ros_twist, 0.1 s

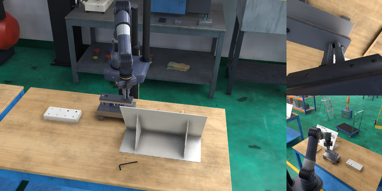R 520 142 965, -1 0 -100, -61 79 0, 8. Base. Camera 1956 489 1969, -82 -14 -56, -18 98 2

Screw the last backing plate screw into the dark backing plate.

twist: {linear: {x: 0.000, y: 0.000, z: 0.000}, angular: {x: 0.00, y: 0.00, z: 0.00}}
gripper: {position: 0.022}
cmd_vel: {linear: {x: 0.000, y: 0.000}, angular: {z: 0.00}}
